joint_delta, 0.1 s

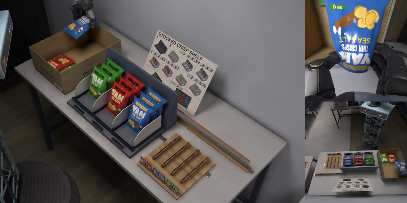R joints -67 72 -14 72 21 39 -79, 473 684 178, 0 0 -100, -57 82 0, 74, tips 0 -49 176, 30 50 178, 0 48 178, -30 48 178. Torso joints 872. Base. Camera 553 -1256 1472, 11 69 -72, 99 -16 0

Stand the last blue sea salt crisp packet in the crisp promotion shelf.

R505476505540500473488497t500501500i500498500m500499500r500500500 B500500500
